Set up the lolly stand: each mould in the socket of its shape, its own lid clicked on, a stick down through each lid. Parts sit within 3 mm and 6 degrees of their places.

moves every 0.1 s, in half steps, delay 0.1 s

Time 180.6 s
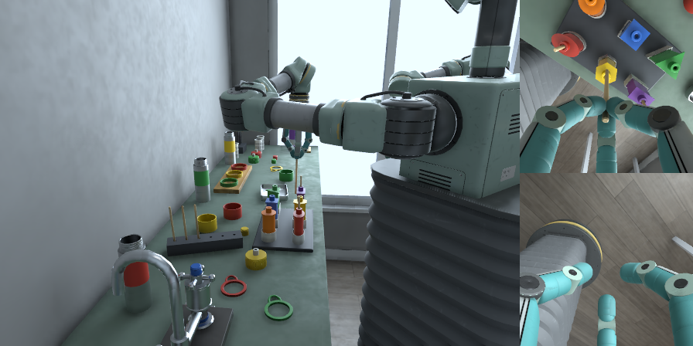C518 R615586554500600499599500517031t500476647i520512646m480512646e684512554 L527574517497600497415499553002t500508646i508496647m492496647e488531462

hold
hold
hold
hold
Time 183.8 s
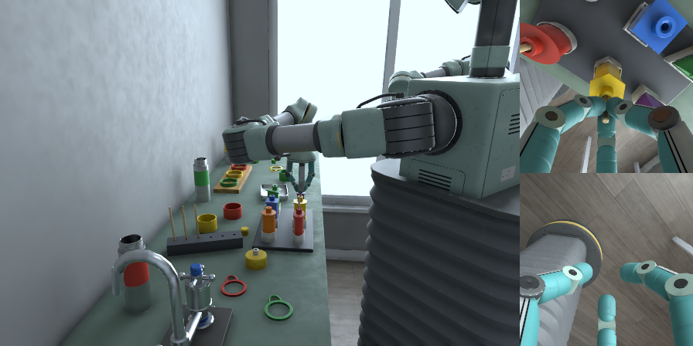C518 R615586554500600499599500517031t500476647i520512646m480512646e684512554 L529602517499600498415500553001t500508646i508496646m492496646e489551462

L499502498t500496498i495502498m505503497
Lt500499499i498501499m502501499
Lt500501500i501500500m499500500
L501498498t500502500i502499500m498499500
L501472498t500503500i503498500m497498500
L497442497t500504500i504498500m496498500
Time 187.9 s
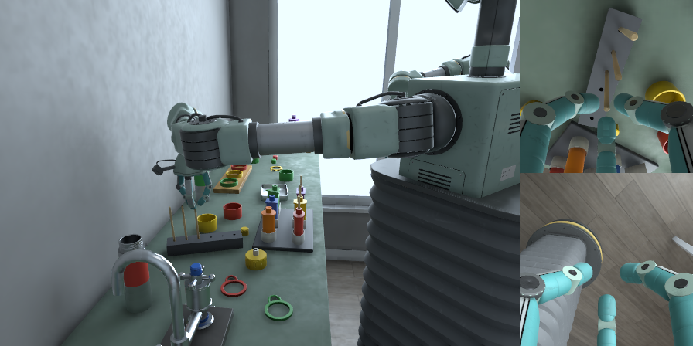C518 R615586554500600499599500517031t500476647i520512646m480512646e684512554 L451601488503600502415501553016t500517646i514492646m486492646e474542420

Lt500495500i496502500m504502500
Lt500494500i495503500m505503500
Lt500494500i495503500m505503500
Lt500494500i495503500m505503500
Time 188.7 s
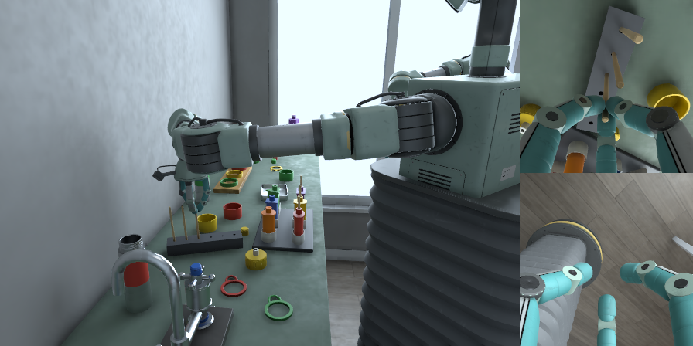C518 R615586554500600499599500517031t500476647i520512646m480512646e684512554 L451604488503600502415502553003t500509647i509495647m492495647e474544420

L502460499i493504496m507504496
L513438511
L536424532
L563426555
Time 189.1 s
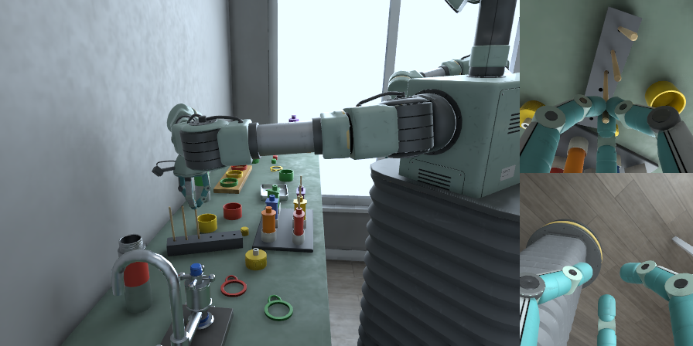C518 R615586554501600499599500517031t500476647i520512646m480512646e684512554 L451600488503600502415501553001t500508647i508496646m492496646e474541420

L583436574499500502500
L595450588
L601458592
L601460594498500501500
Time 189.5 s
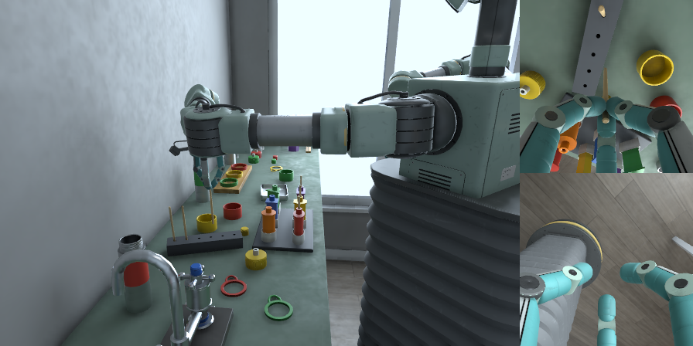C518 R615586554500600499599500517031t500476647i520512646m480512646e684512554 L463589499502600502415501553001t500508647i508496646m492496646e474536429

L601460592498500501500
L601460592e537484604
L603460592498500501500e545486610
L603462592
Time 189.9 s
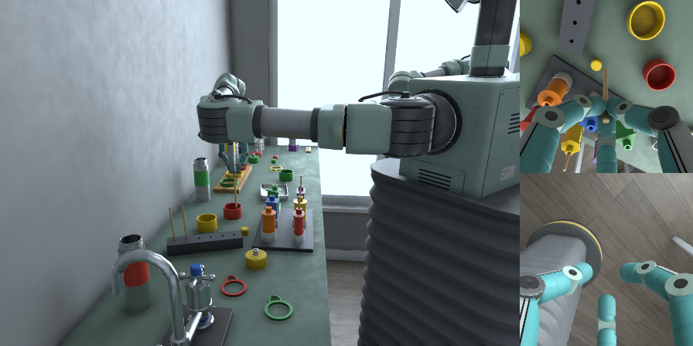C518 R615586554501600499599500517031t500476647i520512646m480512646e684512554 L480583516502600501415501553001t500508647i508496646m492496646e479533445

L603460592
L600464590499500502500
L598468589
L587476580
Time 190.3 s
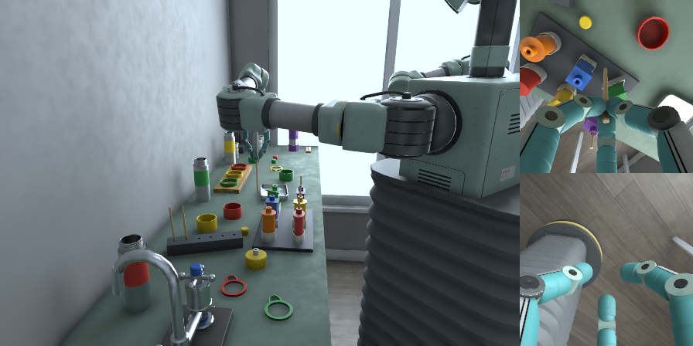C518 R615586554500600499599500517031t500476647i520512646m480512646e684512554 L497577532501600500415501553001t500508647i508496646m492496646e488530462

L569490562
L546498539
hold
L507500504
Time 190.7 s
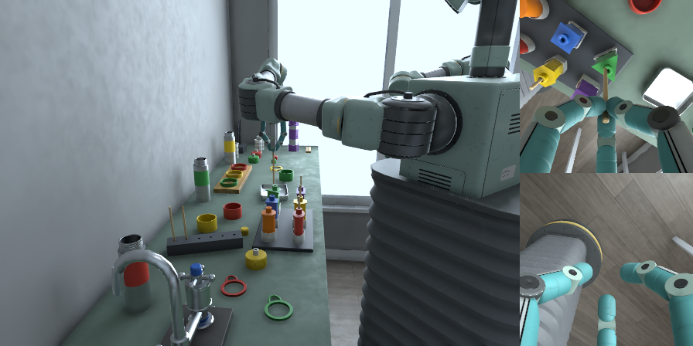C518 R615586554500600499599500517031t500476647i520512646m480512646e684512554 L510574544500600499415501553001t500508647i508496646m492496646e498527475

hold
hold
hold
hold
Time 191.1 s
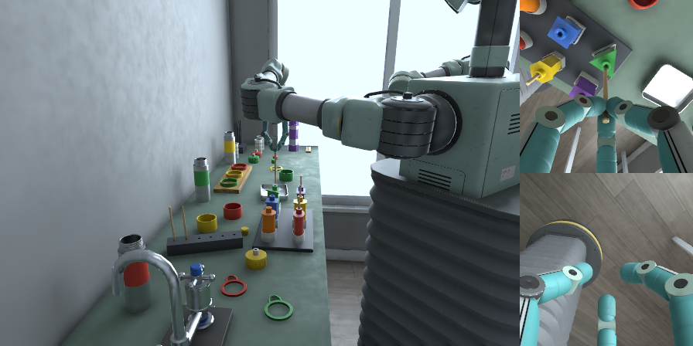C518 R615586554500600499599500517031t500476647i520512646m480512646e684512554 L510574545501600499415501553001t500508647i508496646m492496646e499527476

hold
L498498494
hold
L496498493
L498498494
hold
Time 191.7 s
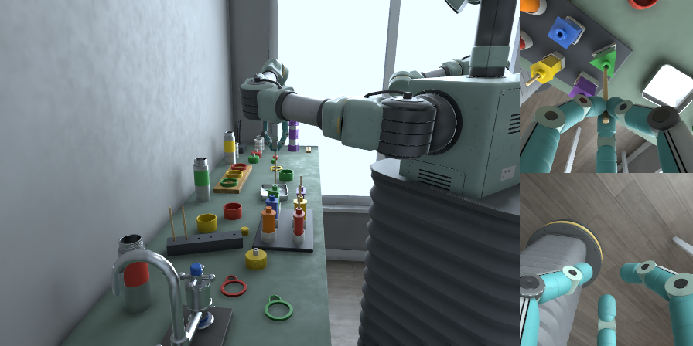C518 R615586554500600499599500517031t500476647i520512646m480512646e684512554 L510574544501600499415501553001t500508647i508496646m492496646e499527476

hold
L501502496501500502500
L500508494502500501500
L500514494
L499518496
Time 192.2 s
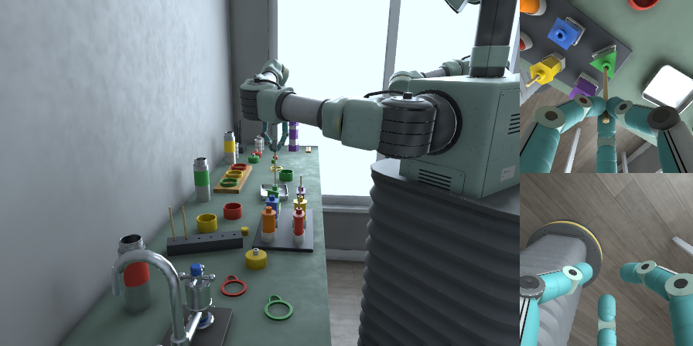C518 R615586554500600499599500517031t500476647i520512646m480512646e684512554 L510575544500600500415500553001t500508647i508496646m492496646e498528475

L499524496
L501532496
L501546496
L501556498
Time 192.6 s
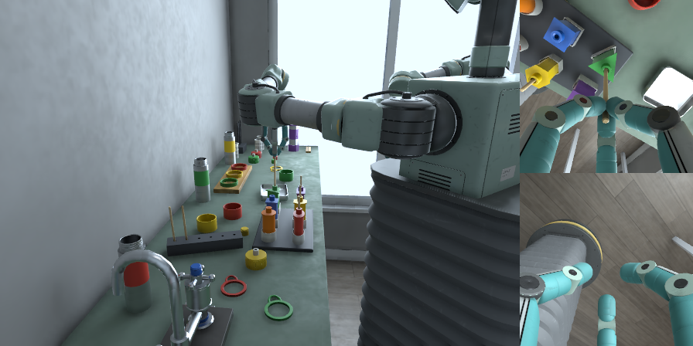C518 R615586554500600499599500517031t500476647i520512646m480512646e684512554 L510579544500600500415500553001t500508647i508496646m492496646e498531475

L501568498
L499572498
L501570496e506560500
L501564496e506552500
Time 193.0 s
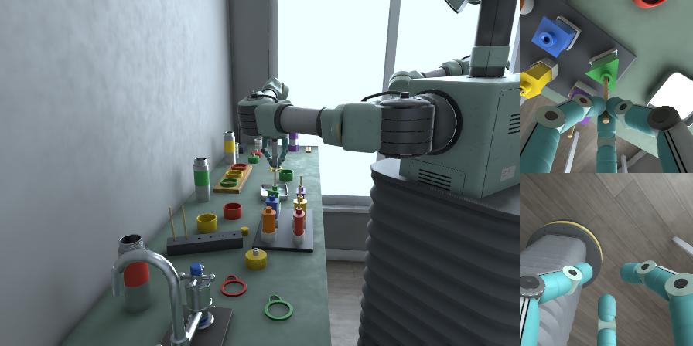C518 R615586554500600499599500517031t500476647i520512646m480512646e684512554 L510590544500600500415500553001t500508647i508496646m492496646e498538474

L501550496
L499538498
L499524498
L499514496
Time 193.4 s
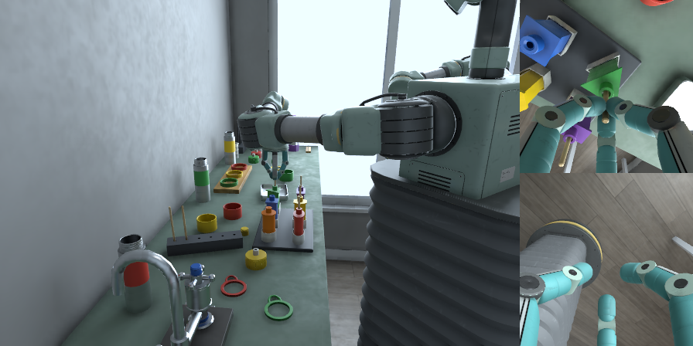C518 R615586554500600499599500517031t500476647i520512646m480512646e684512554 L510600544500600500415500553001t500508647i508496646m492496646e498545474

L501506496
L501502496
hold
hold
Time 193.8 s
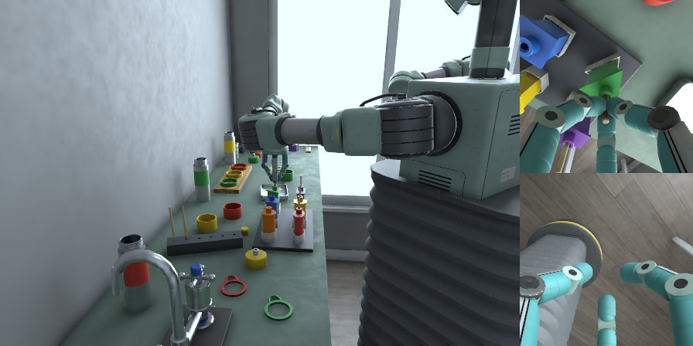C518 R615586554500600499599500517031t500476647i520512646m480512646e684512554 L510602544500600501415500553001t500508646i508496646m492496646e498546474

L499502496
Lt500496498i495502498m505503498
Lt500499499i498501499m502501499
L499504496t500501500i501500500m499500500
Lt500502500i502499500m498499500
L499498496t500503500i503498500m497498500
L499472496t500504500i504498500m496498500
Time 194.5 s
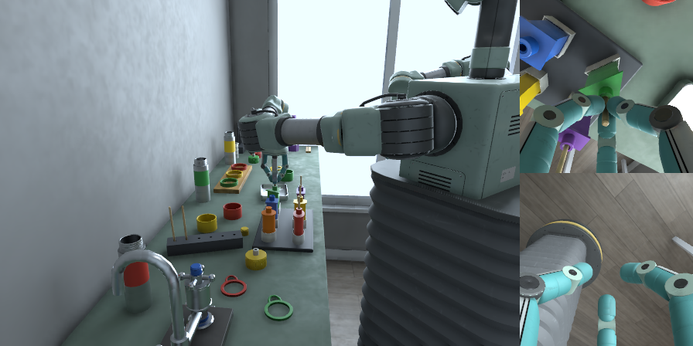C518 R615586554500600499599500517031t500476647i520512646m480512646e684512554 L510603544500600500415500553005t500510647i510495647m490495647e498547474

L496444495t500506500i504497500m496497500
L483418482i503498500
L466410466t500504500i502498500m497498500
L438426443t500505500i504498500m496497500
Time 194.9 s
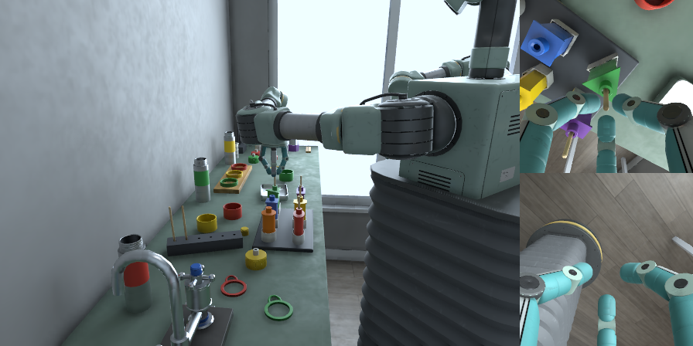C518 R615586554500600499599500517031t500476647i520512646m480512646e684512554 L509594543500600500415500553015t500516647i514492646m487492647e497542473

L417450426
L403476413
L398490410
Re495502504 L397500408e452506416
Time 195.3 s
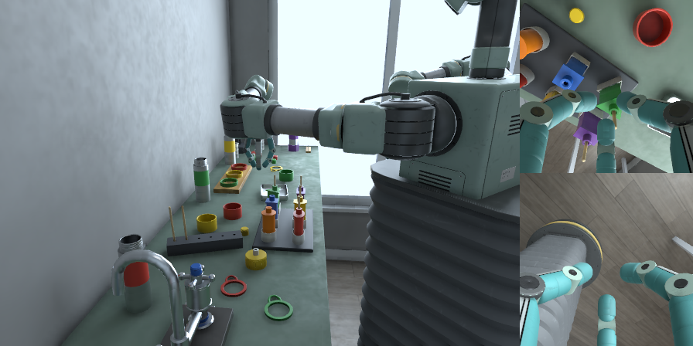C518 R615586554500600499599500517031t500476647i520512646m480512646e684512554 L495586531500600501415499553023t500520647i517490646m483490647e488536463

L397504408
L399506408
L398504410
L398504410
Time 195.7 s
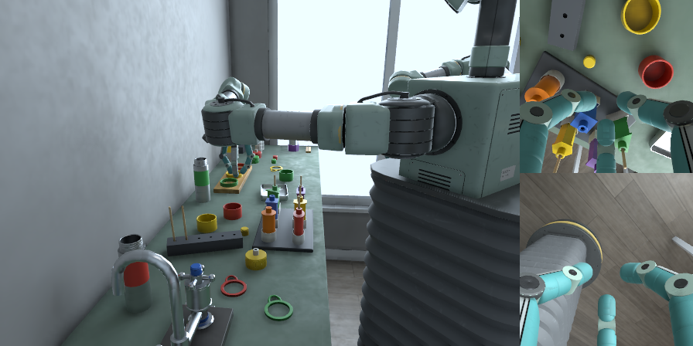C518 R615586554500600499599500517031t500476647i520512646m480512646e684512554 L477587516500600501415500553024t500520647i517490646m483490647e480536447

L398504410
L398504410
L400506410
L402508411
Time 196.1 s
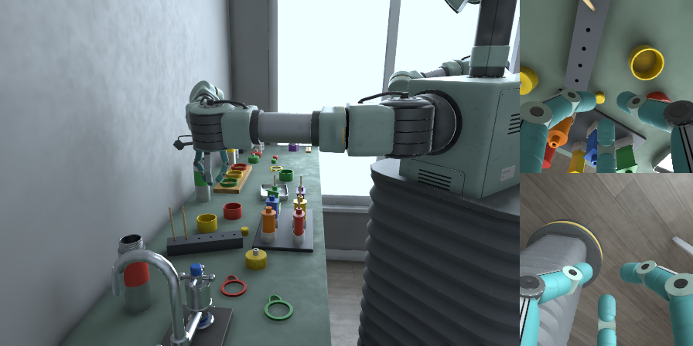C518 R615586554500600499599500517031t500476647i520512646m480512646e684512554 L459588501500600501415500553024t500520647i517490646m483490647e475536433

L408510418
L425514434
L447518451
L472514473
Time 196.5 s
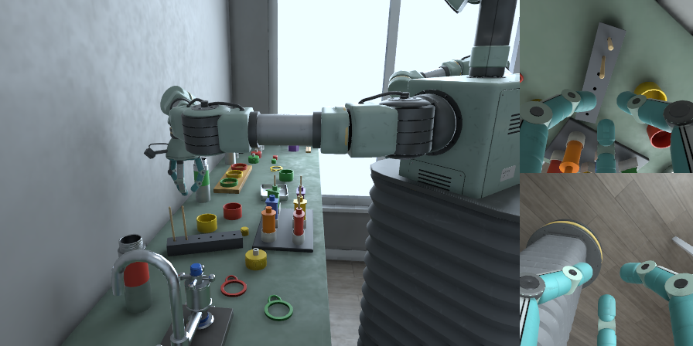C518 R615586554500600499599500517031t500476647i520512646m480512646e684512554 L444590488500600501415500553024t500520647i517490646m483490647e474535424

L490506486
hold
hold
hold
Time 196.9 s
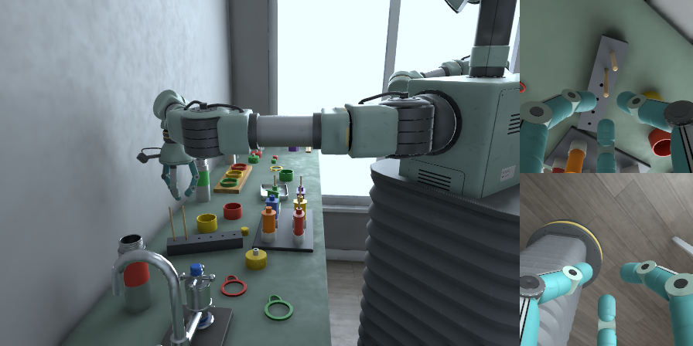C518 R615586554500600499599500517031t500476647i520512646m480512646e684512554 L441592486500600500415500553024t500520647i517490646m483490647e474536422

hold
hold
L504496501
hold
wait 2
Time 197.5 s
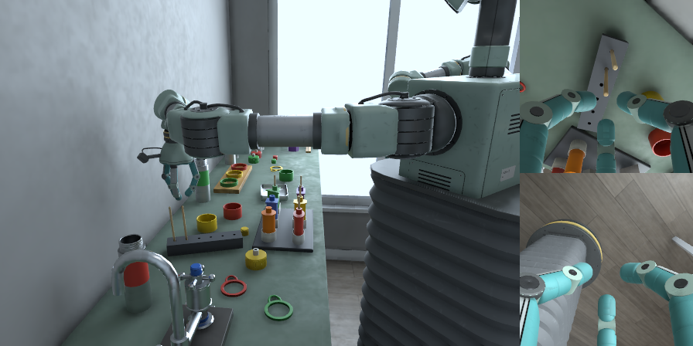C518 R615586554500600499599500517031t500476647i520512646m480512646e684512554 L442592486500600500415500553024t500520647i517490646m483490647e474536422

hold
L506514498t500498499i498501499m502502499
L506534498t500495498i494503497m506504497
L506550498t500499500i499501500m501501500
L504554499501498502500t500497499i496502498m504502498
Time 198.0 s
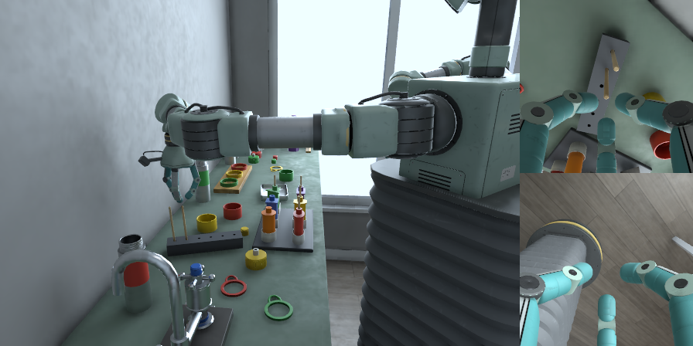C518 R615586554500600499599500517031t500476647i520512646m480512646e684512554 L442596486500600500415500553017t500517645i514492645m486492645e474537422

L504546499t500498502i499501502m501501502
L504536499t500497501m502501501
L504518499500500500500t500497501i499501502
L504508499t500495500i496502500m504502500
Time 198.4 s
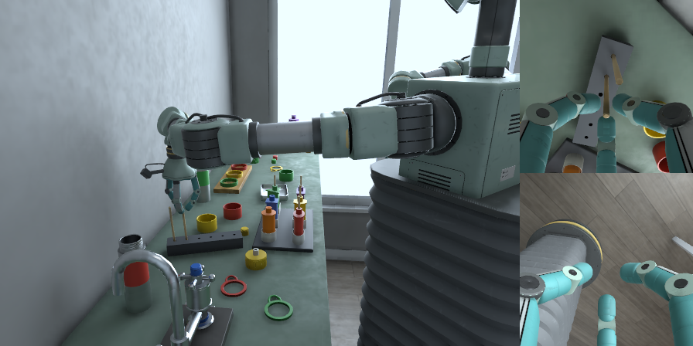C518 R615586554500600499599500517031t500476647i520512646m480512646e684512554 L442604486499600500415499552014t500515647i513493647m487493646e474542422

Lt500495500i495502500m504502500
Lt500495500i495503500m504502500
Lt500495500i495503500m504503500
Lt500495500i495503500m504503500
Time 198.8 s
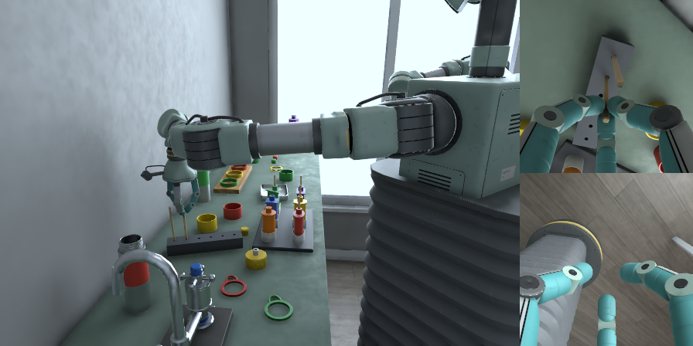C518 R615586554500600499599500517031t500476647i520512646m480512646e684512554 L442604486500600500415500553004t500510647i509495647m491495647e474542422

Lt500498498i496502497m503502498
Lt500495496i492504494m507504495
L501486498
L501464498i493504496
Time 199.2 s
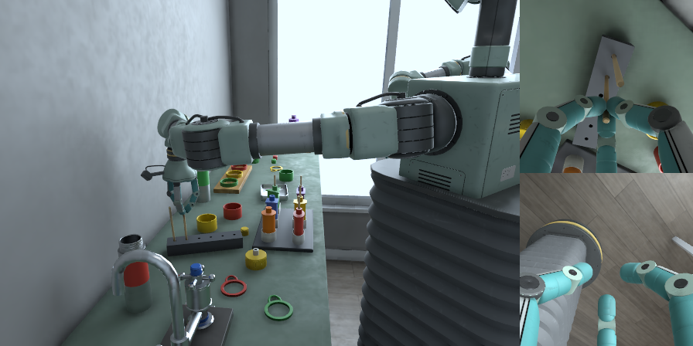C518 R615586554500600499599500517031t500476647i520512646m480512646e684512554 L442604486500600500415500553002t500509646i507496646m492495646e474542422

L514442504i494504497
L535426515
L562426530
L585434543498500501500
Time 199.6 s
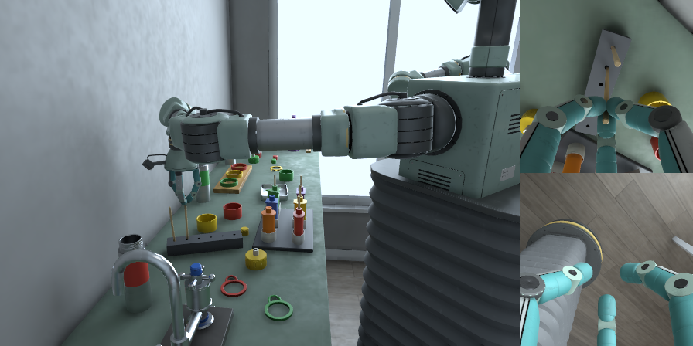C518 R615586554501600499599500517031t500476647i520512646m480512646e684512554 L445596488500600500415499553002t500508646i508496647m492495646e474539422

L602446552
L609454557
L614460557
L614460557e511494561
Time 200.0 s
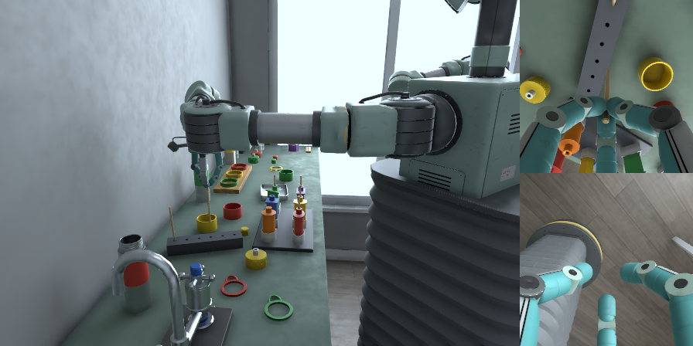C518 R615586554500600499599500517031t500476647i520512646m480512646e684512554 L462587497499600500415499553002t500508646i508496647m492495646e474535426

L614460557e514496567
L614460557498500501500
L614460557
L614462557
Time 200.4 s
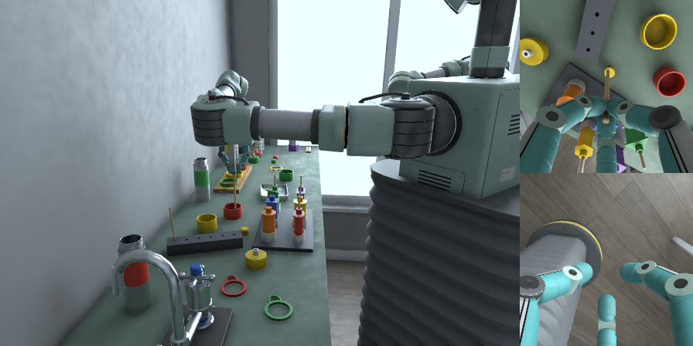C518 R615586554500600499599500517031t500476647i520512646m480512646e684512554 L481580507499600499415500553002t500508646i508496647m492495646e476533436

L611464556
L606468553
L594476546
L574490535
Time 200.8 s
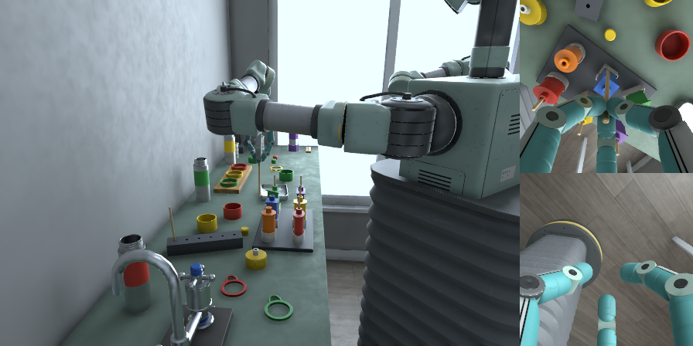C518 R615586554500600499599500517031t500476647i520512646m480512646e684512554 L499575516498600498415499553002t500508646i508496647m492495646e481530449

L550498523
L525502509
Li493503496
hold
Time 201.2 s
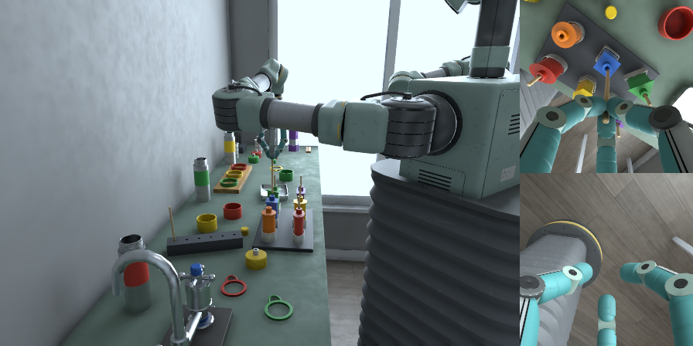C518 R615586554500600499599500517031t500476647i520512646m480512646e684512554 L507574521499600498415500553002t500508646i508496647m492495646e484530456

hold
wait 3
L499498496
hold
hold
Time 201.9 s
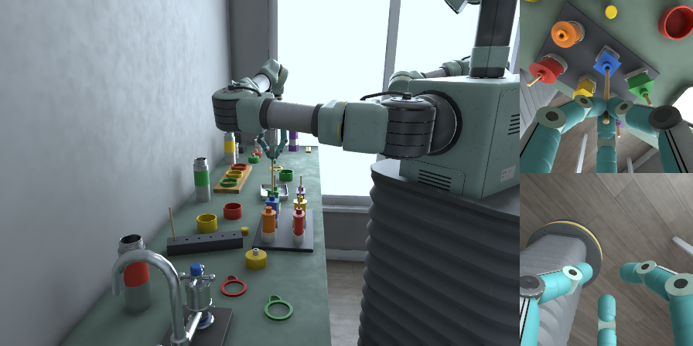C518 R615586554500600499599500517031t500476647i520512646m480512646e684512554 L507575521499600498415500553002t500508646i508496646m492495646e484530456

hold
L499502498
L499508498498500499500
L499516498
L501520498
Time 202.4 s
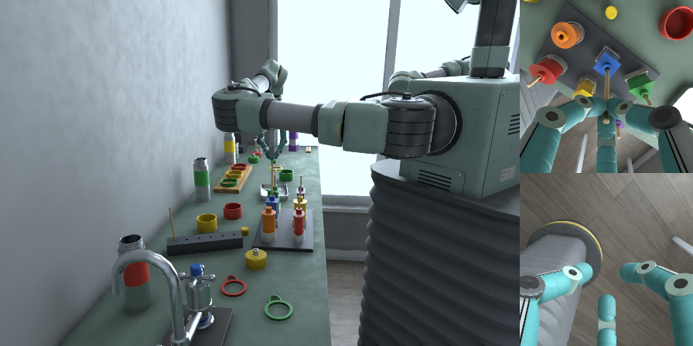C518 R615586554500600499599500517031t500476647i520512646m480512646e684512554 L507575520499600498415500553002t500508646i508496646m492495646e484530456

L501526498
L501532498
L499544496
L499556496
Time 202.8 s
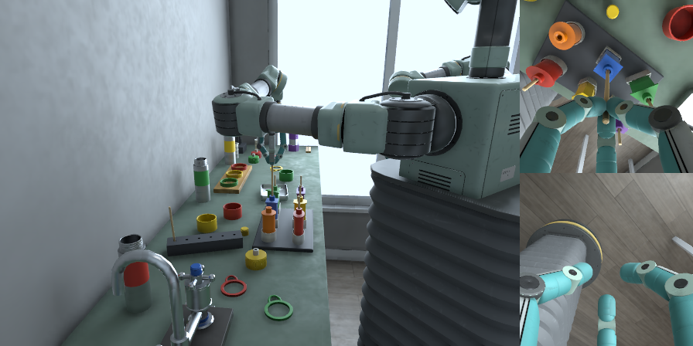C518 R615586554500600499599500517031t500476647i520512646m480512646e684512554 L507580521499600497415501553002t500508646i508496646m492495646e484533456

L499568498
L501572498
L501570498
L501564498e506552500
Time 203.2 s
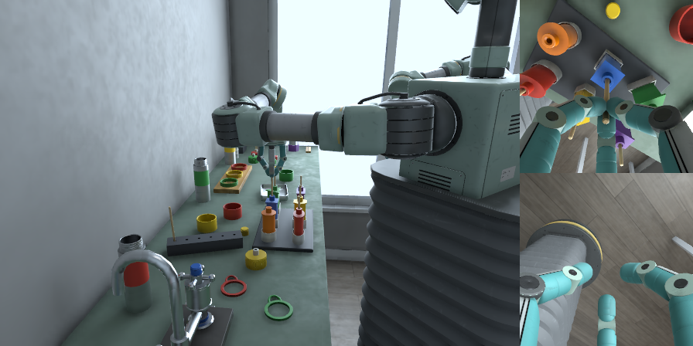C518 R615586554500600499599500517031t500476647i520512646m480512646e684512554 L507591521499600497415501553002t500508646i508496646m492495646e484540456

L501550498
L501538498
L501524498
L501516498
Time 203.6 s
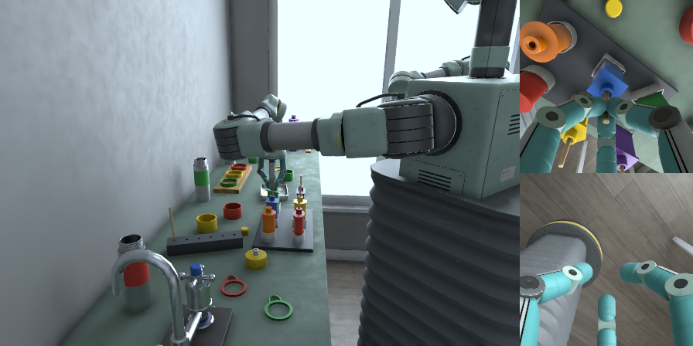C518 R615586554500600499599500517031t500476647i520512646m480512646e684512554 L507600521499600497415501553002t500508646i508496646m492495646e485547455

hold
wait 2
L499502496
L498500494t500497499i495502498m505503498
L498502494t500499499i498501499m502501499
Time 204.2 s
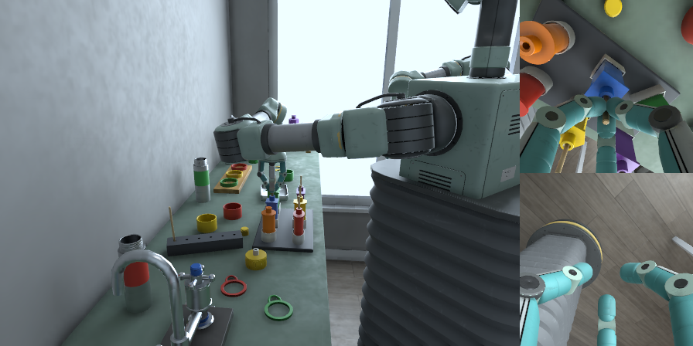C518 R615586554500600499599500517031t500476647i520512646m480512646e684512554 L507602521499600498415501553001t500508646i508496646m492495646e485549455

Lt500501500i501500500m499500500
Lt500502500i502499500m498499500
L499498496t500503500i503498500m497498500
L499472498t500504500i504498500m496498500
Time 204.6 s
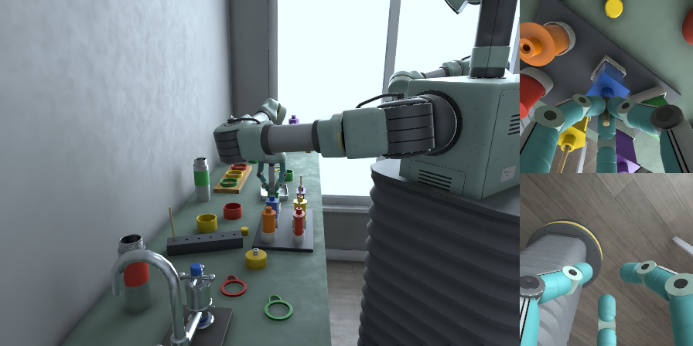C518 R615586554500600499599500517031t500476647i520512646m480512646e684512554 L507603520499600497415501553005t500510646i509495646m490495646e485549455

L496442495t500506500i505497500m495497500
L480416487502498499500
L455410473502494501500t500504500i504498500
L422426458502490499500t500504500i504498500m497498500
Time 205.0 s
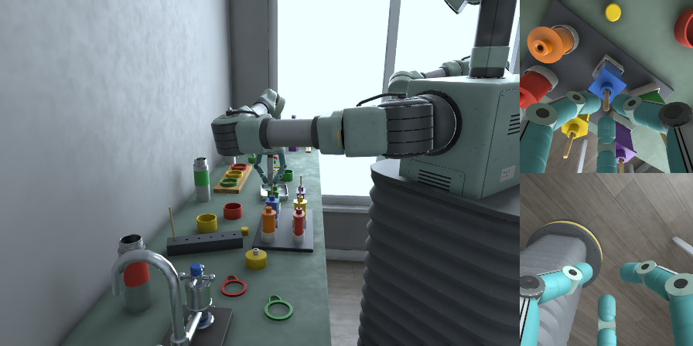C518 R615586554500600499599500517031t500476647i520512646m480512646e684512554 L505594519499600498415501552016t500516646i514492646m486492646e484544454

L396452446500488500500i503498500
L379478438500488500500
L374494436500488500500
L373502434502488499500
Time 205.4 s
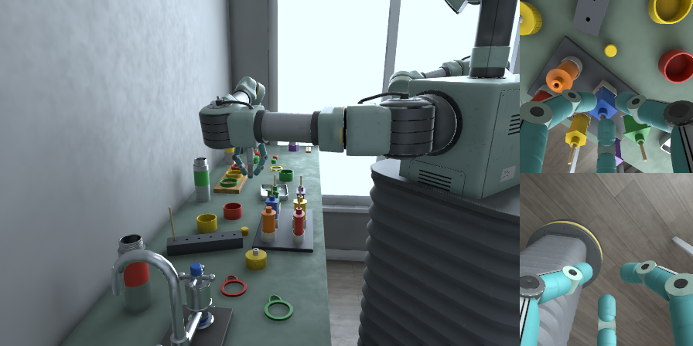C518 R615586554500600499599500517031t500476647i520512646m480512646e684512554 L488586511500600498411500546023t500519646i517490646m483490646e479537444

L375504433502488501500
L376504435502488501500
L376504435501488502500
L376504435500488500500
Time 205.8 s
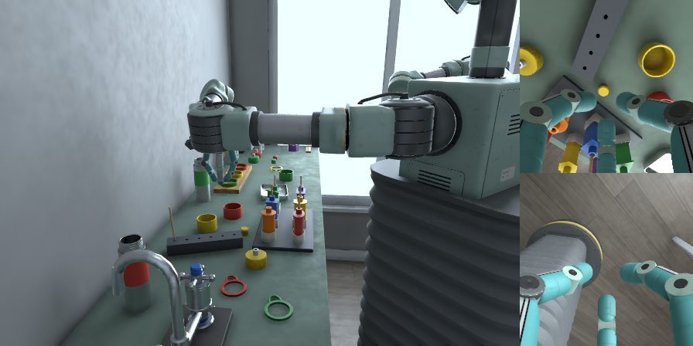C518 R615586554500600499599500517031t500476647i520512646m480512646e684512554 L466587500500600499408500540023t500519646i517490646m483490646e475536432

L376506435501488502500
L378508436502488501500
L386512441502488501500
L407516451501490502500
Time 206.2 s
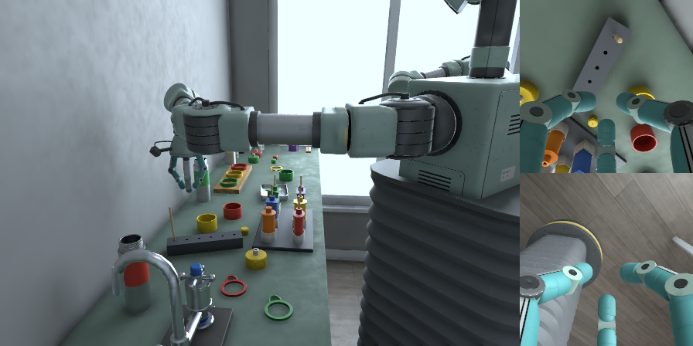C518 R615586554500600499599500517031t500476647i520512646m480512646e684512554 L444589490500600500406500533023t500519646i517490646m483490646e474535426

L434518464
L465514479501496502500
hold
hold
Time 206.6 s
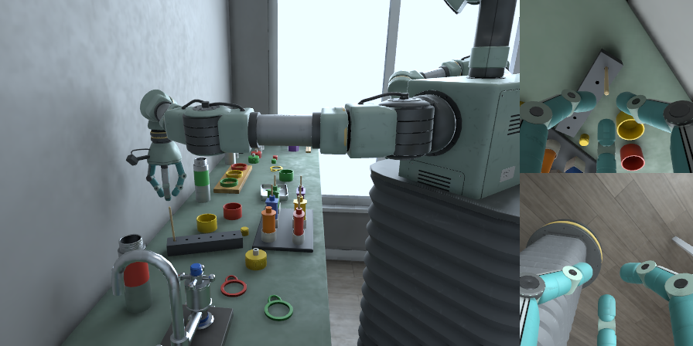C518 R615586554501600499599500517031t500476647i520512646m480512646e684512554 L433592484500600500404500530023t500519646i517490646m483490646e474536426

hold
hold
L502496499
L502500499t500498500i498501500m502501500
L504514501t500498499i496502498m504502498
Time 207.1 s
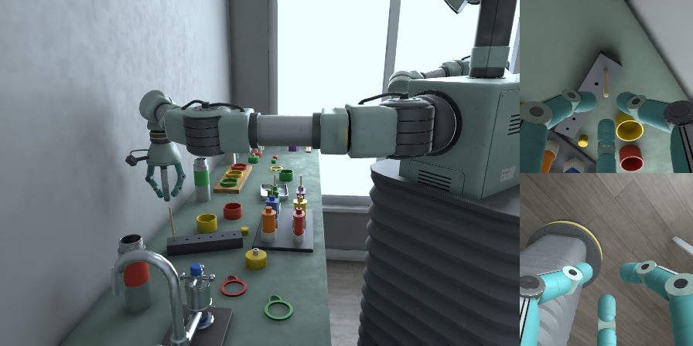C518 R615586554500600499599500517031t500476647i520512646m480512646e684512554 L433592484500600500404499529023t500519646i517490646m483490646e474536426

L507532502t500498500i498501500m502501500
L509548502t500498500i497502499m502501499
L506552500t500499501i499500501m500500501
L504546499t500497501i497502501m502501501
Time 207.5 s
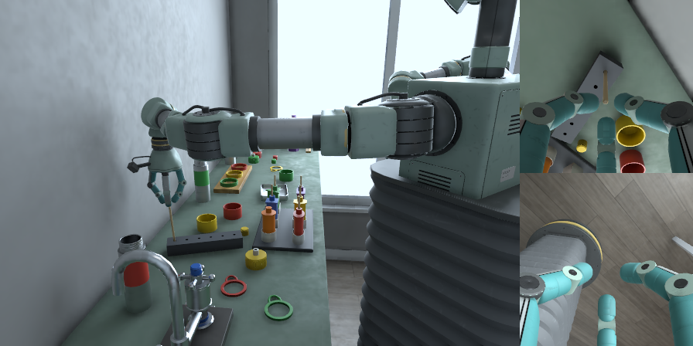C518 R615586554500600499599500517031t500476647i520512646m480512646e684512554 L433598485500600500404500529017t500517646i514492646m486492646e474539426

L504534499500500500500t500496501m502501501
L504520499t500495500i496502500m503502500
Lt500494500i495503500m504502500
L501500498t500494500m504502500
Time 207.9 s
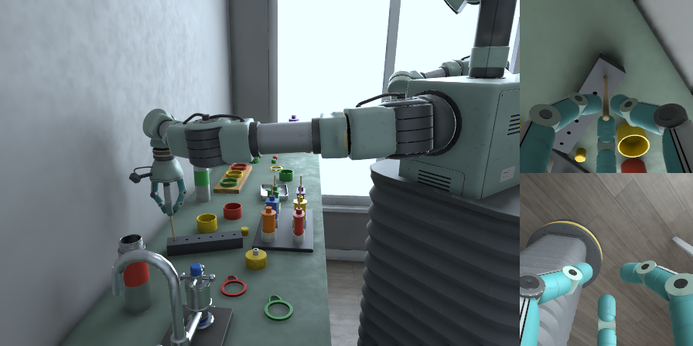C518 R615586554501600499599500517031t500476647i520512646m480512646e684512554 L434604485500600500404500529010t500512647i511494647m488493646e474542426

Lt500495500i496503500m504502500
Lt500494500i495503500m504503500
Lt500498499i497502499m502502499
Lt500495497i493504496m506504496
